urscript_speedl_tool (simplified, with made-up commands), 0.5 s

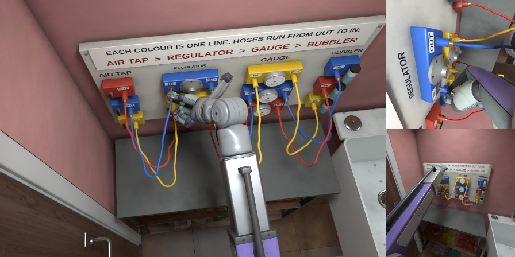R -63 834 455, -86 14 50, 17 98 2, 0, tips 17 43 120, 16 66 123, 7 32 70, -8 29 64, -17 31 56. Base. Camera 1277, 0 92 40, 100 0 0

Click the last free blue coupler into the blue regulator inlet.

speedl(in_tool([0.006, -0.001, 0.002, 0.00, 0.05, -0.01]), a=5)
rq_move(254)
set_thumb([0.003, 0.007, -0.007])
set_index([0.002, -0.007, -0.005])
set_middle([0.000, 0.000, 0.000])
set_ring([0.000, 0.000, 0.000])
set_little([0.000, 0.000, 0.000])
set_base([0.000, 0.000, 0.000])
